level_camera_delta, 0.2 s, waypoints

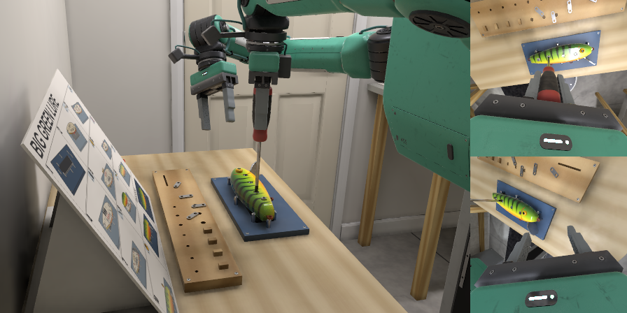R -30 276 992, 13 87 -48, -68 43 59, 70. L 52 213 781, 0 100 0, 7 0 100, 29. Base. Camera 387, 1 34 94, 100 -3 0

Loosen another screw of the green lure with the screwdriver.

R500500500 L499501500500441500490 B500500500
